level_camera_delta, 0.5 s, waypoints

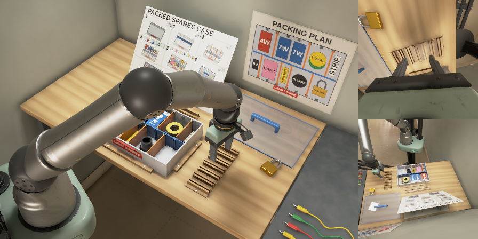R 140 902 785, 0 100 0, -72 0 -69, 59. Base. Camera 1016, 1 70 72, 100 -1 0

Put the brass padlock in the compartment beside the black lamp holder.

R595507519499588500495 B500500500
